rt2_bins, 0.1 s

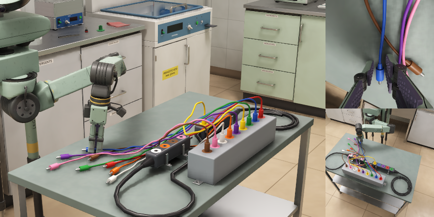R 562 20 870, -9 -8 -99, 64 -77 1, 23. Base. Camera 1684 -1161 1576, -55 76 -33, 81 59 1

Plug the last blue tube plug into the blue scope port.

0 128 128 128 129 128 128 255 128 128 128
